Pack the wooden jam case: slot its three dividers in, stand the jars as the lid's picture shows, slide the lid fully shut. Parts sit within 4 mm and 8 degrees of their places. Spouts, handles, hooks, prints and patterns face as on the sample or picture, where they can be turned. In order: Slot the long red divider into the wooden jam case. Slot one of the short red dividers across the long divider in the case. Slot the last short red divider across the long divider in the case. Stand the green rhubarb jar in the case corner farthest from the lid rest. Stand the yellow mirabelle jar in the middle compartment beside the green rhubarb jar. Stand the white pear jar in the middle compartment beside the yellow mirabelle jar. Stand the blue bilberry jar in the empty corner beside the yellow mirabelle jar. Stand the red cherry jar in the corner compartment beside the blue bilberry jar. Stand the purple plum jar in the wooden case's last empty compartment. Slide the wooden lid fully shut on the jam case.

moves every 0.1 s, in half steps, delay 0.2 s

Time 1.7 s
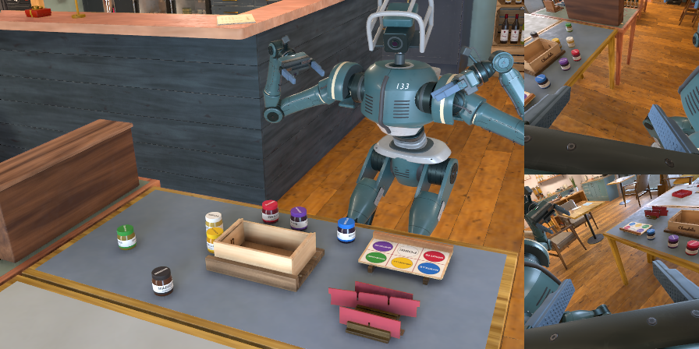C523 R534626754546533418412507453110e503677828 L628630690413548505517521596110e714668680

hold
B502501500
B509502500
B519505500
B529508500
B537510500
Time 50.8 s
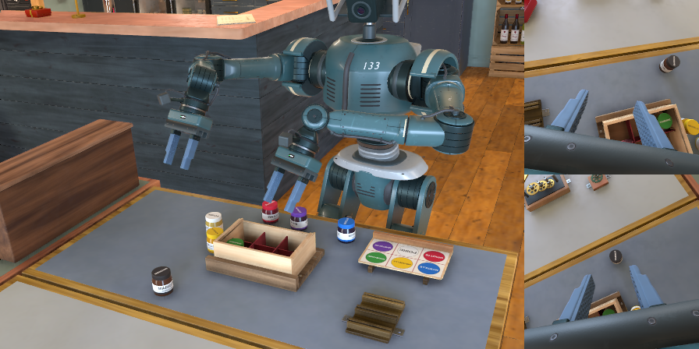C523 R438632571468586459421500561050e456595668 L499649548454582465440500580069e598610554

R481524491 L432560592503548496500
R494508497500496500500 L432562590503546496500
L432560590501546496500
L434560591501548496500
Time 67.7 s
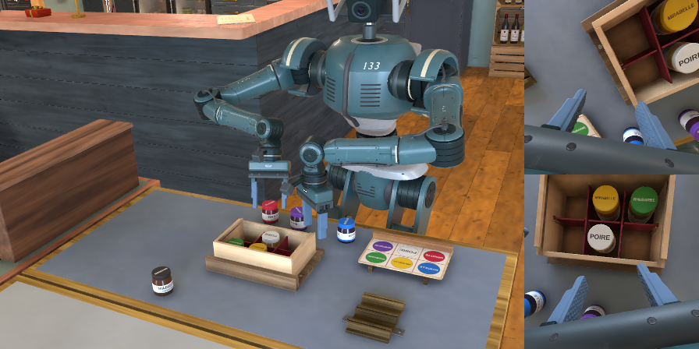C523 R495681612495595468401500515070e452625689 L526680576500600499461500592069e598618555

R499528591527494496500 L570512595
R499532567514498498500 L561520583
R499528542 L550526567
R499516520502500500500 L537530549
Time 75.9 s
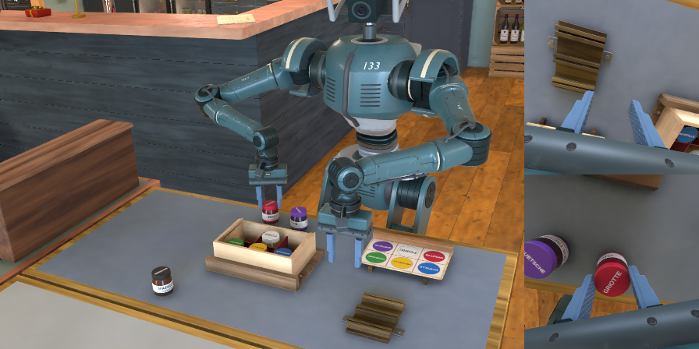C523 R495696642500600500400500505046e451627702 L539678530500600500410500544050e609617553

L498500502500500500500
R500498500
R500480500 L500500500
R500456500
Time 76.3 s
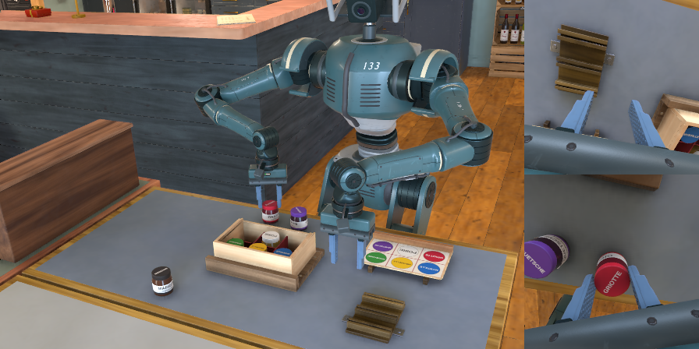C523 R495696642500600500400500505046e451627702 L539678529500600500410500545050e610617553

R502426488500508502500
R507404473500518502500
R516412440500534500500
R523438409500552498500e508486400
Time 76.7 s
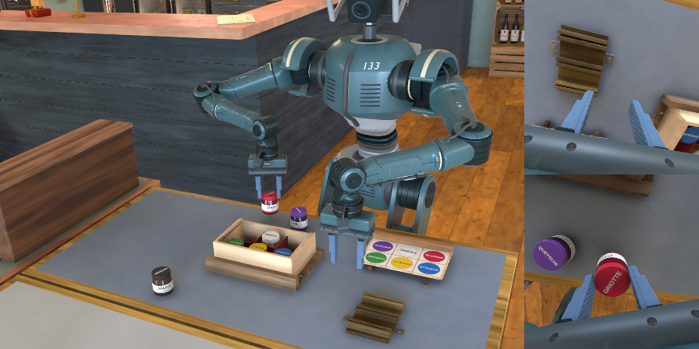C523 R496685641500600500400500509046e450624701 L539678529500600500410500545050e610617553

R529466387500566500500
R530484379500572500500
R530494377500572500500
R531496375498572500500
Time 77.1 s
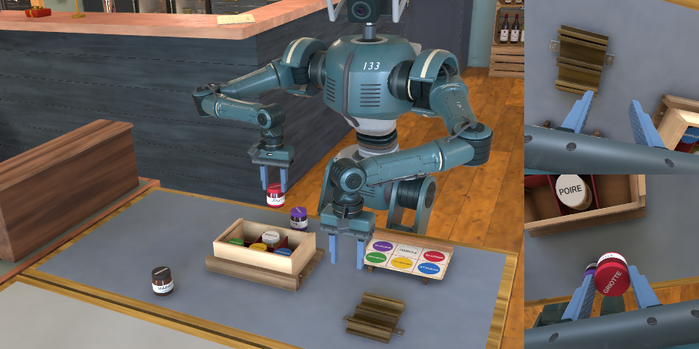C523 R501674621500600500411500546046e452621682 L539678529500600500410500544050e610617553

R530496379498572500500
R527498385498568500500
R522498406498554500500
R515498434498540502500
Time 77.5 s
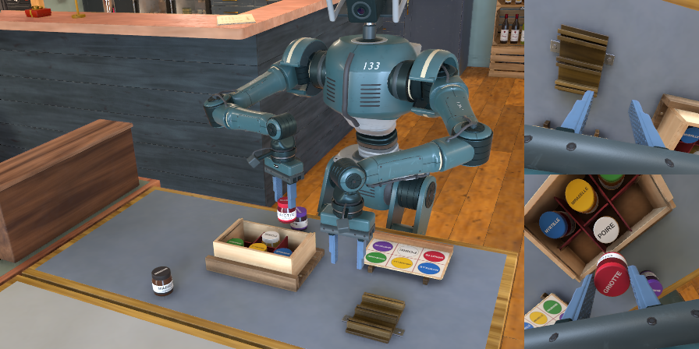C523 R507673596501600501446500584046e463623660 L539678529500600500410500544050e610617553

R508498465498522502500
R502500486
R498500498500502500500
hold
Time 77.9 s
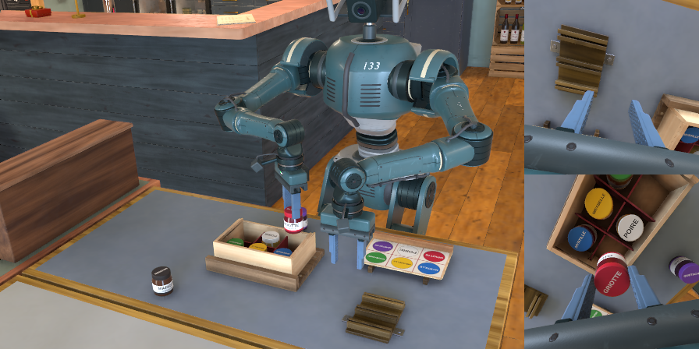C523 R510673584500600500468500595046e472623649 L539678529500600500410500544050e610617553

hold
R500508500
R500520500500500498500
R500540500
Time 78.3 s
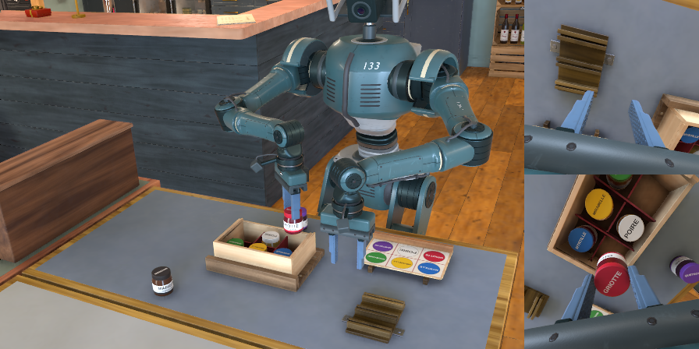C523 R510673584500600500469500595046e472623649 L539678529500600500410500544050e610617553

R500554500
R500564500
R500564500
R500554500
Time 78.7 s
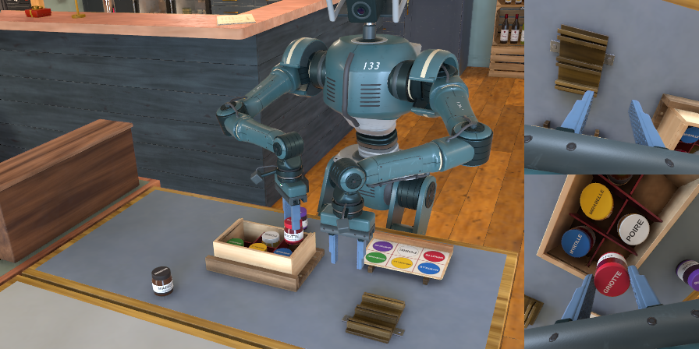C523 R510682584501600500469500595046e473626649 L539678529500600500410500544050e610617553

R500540500
R500528498
R500522500
R500512500
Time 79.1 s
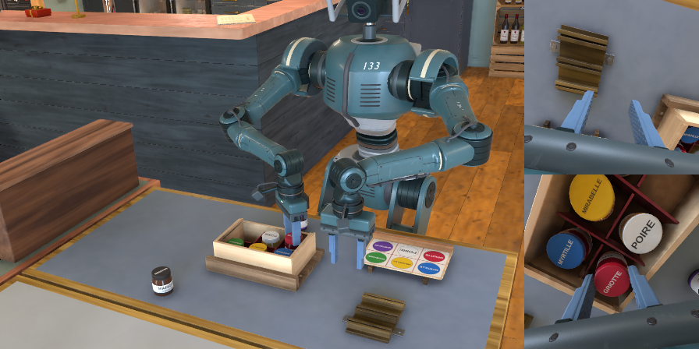C523 R510693584501600500469500595046e474632650 L539678529500600500410500544050e610617553

hold
hold
R500500500
hold
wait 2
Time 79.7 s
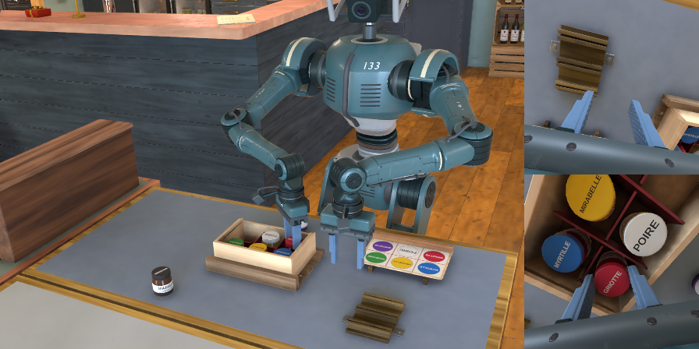C523 R510695584500600500469500595046e475633650 L539678529500600500410500544050e610617553

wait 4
R500500500500500500510
R500500500500500500504
hold
hold
R500498500
R500486500
R500470502
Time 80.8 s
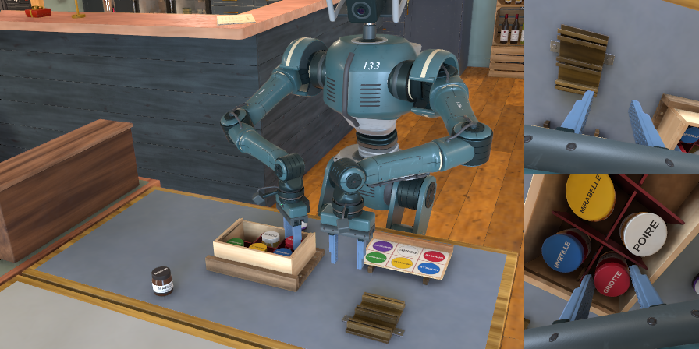C523 R510695584500600500469500595050e475633650 L539678529500600500410500544050e610617553

R500452502
R497442504500498500500 L499500504500500500519
R483444517497480506500 L496500522
R464456537494458513500 L491502545
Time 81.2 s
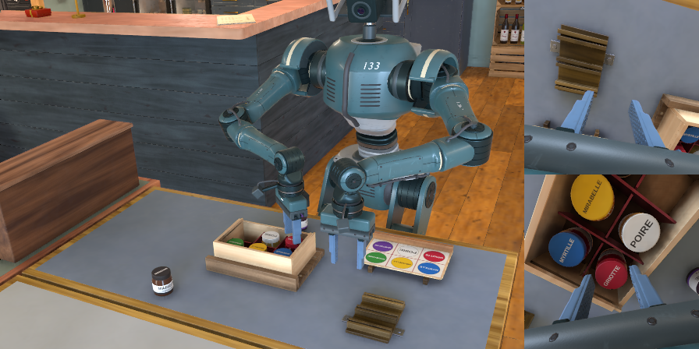C523 R510689584500600500469500595050e474630650 L539678529500600500410500544050e610617553

R445474554489438518500 L481504580
R437488563487426520500 L474506607
R434496566483420519500 L472508623
R436498567479420517500 L473508625
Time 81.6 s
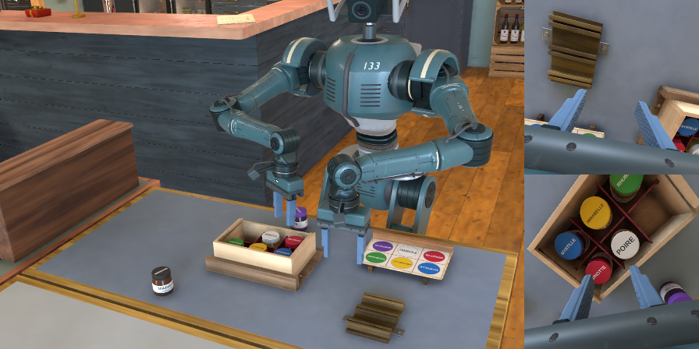C523 R503680591493600494445501583050e466624657 L537678538500600500410500544069e610618553

R438496567475420514500 L473508625
R440496567474418512500 L471506627
R442496568474418508500 L471506627
R445496566475420502500e488470656 L471508625
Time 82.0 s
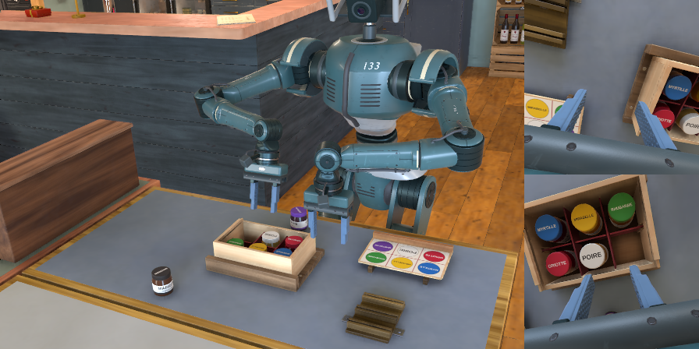C523 R491679603489597477411501546050e452621680 L532679561500600500410500544069e605621554

R452496559478428498500e500462634 L476506612
R459494552478436496500e509464607 L478506598
R464494549481442495500 L479506588
R464496547483444493500 L480506584
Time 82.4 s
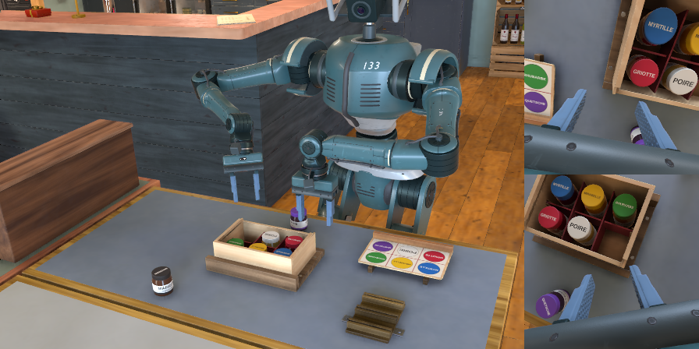C523 R478678618508589456401501484050e449615712 L525681590500600500410500544069e593625558

R466496549483444491500 L480504584
R465496551483442491500 L480506584
R462494557484438487500 L480514584
R462494561484434485500 L482524582
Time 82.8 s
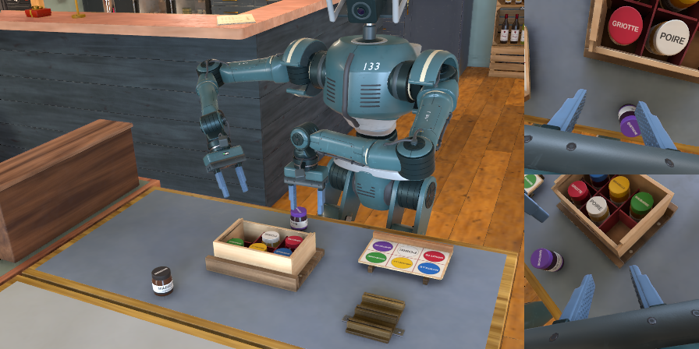C523 R471677628531582453416501446050e452612727 L521682608500600500410500544069e581628563

R467494553486444486500 L485528568
R477494539490458488500 L488528549
R490496521495476493500 L494518525
L498508510
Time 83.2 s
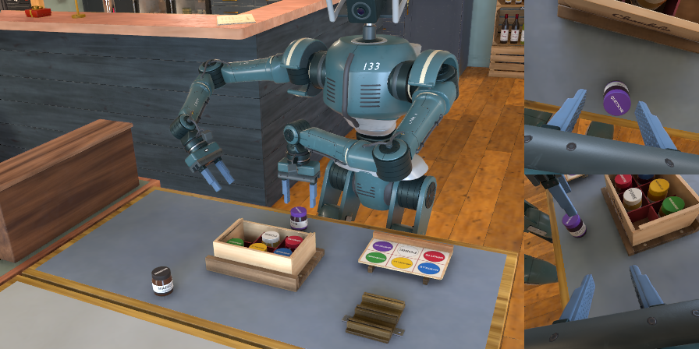C523 R463676640557573463445500416050e453613729 L517686625500600500410500544069e570633572

hold
hold
L500510500
L500522502
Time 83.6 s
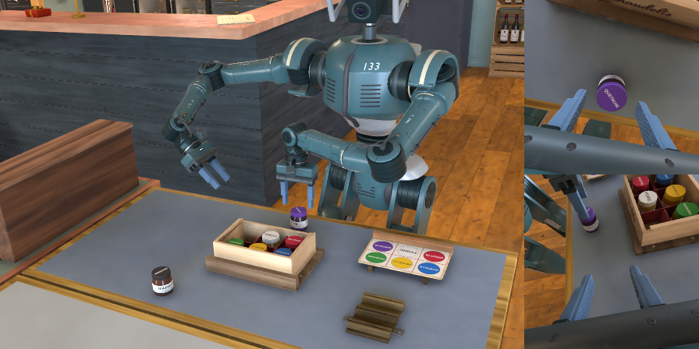C523 R461675643563571468455500411050e453613728 L516689628500600500410500544069e568634574

L500532502
L500532502
L500522500
hold
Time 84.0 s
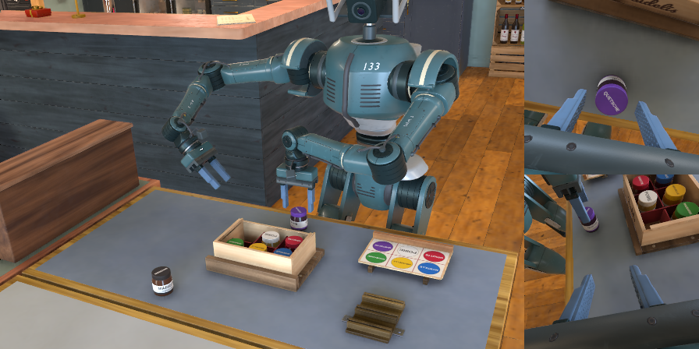C523 R462675643563571468455500411050e453613728 L516693628500600500410500544069e569636575

hold
L500500500500500500465
hold
hold
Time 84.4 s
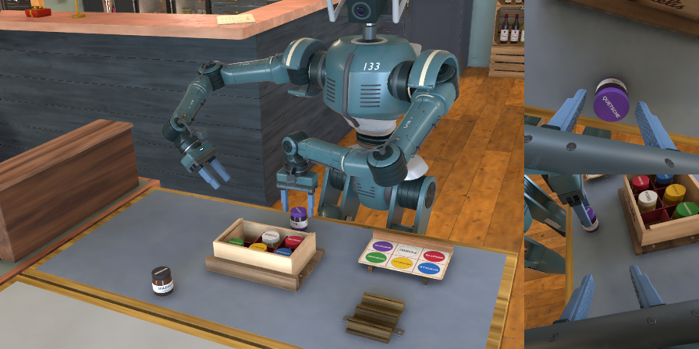C523 R462675643563571468455500411050e453613728 L516695628500600500410500544069e569637575

hold
hold
hold
hold
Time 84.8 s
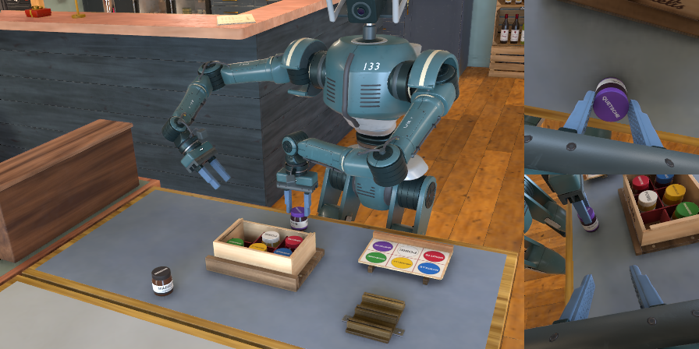C523 R462675643563571468455500411050e453613728 L516695628500600500410500544047e569637575

hold
L500476500e495482495
L498450498
L487418492500494500500
L473404479500484500500
L446414457498468500500
